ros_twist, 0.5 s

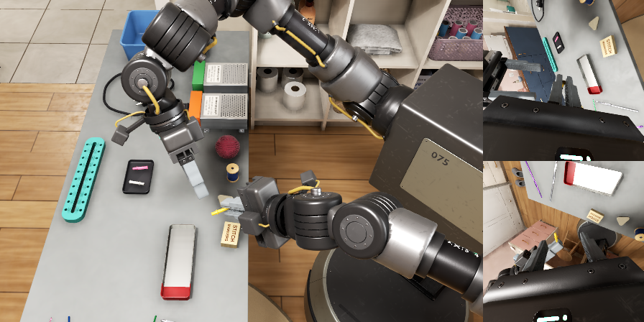R 506 -338 1028, 5 54 -84, -34 -79 -52, 64. L 484 -274 994, 12 -78 -61, 13 62 -77, 7. Camera 762 38 1675, -43 -44 -79, -72 70 0

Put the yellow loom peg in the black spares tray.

right_twist: {linear: {x: 0.000, y: 0.041, z: -0.008}, angular: {x: 0.04, y: 0.06, z: -0.07}}
right_gripper: {position: 0.064}
left_twist: {linear: {x: 0.000, y: 0.000, z: 0.000}, angular: {x: 0.00, y: 0.00, z: 0.00}}
left_gripper: {position: 0.000}
